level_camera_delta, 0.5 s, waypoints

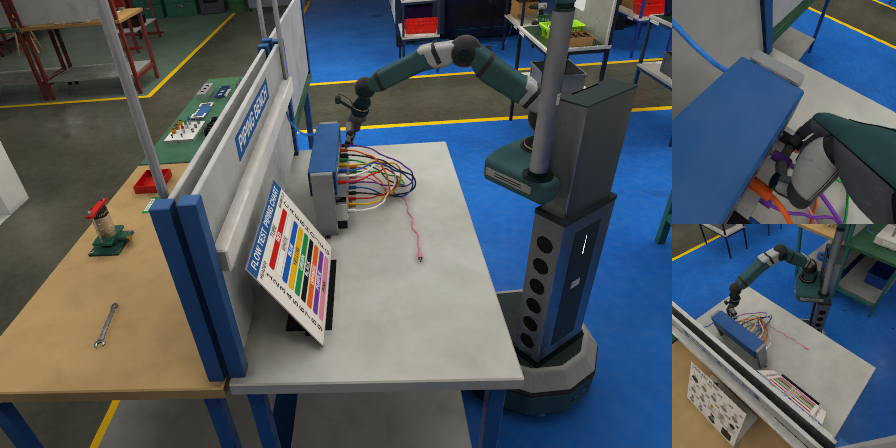R -31 798 1699, -33 79 -52, -2 55 84, 1, tips 18 35 106, 18 57 108, 7 45 62. Base. Camera 964, -5 55 83, 100 9 0

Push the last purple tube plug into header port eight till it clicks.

R486499499500500500499t502519488i504482488m500501500 B500500500
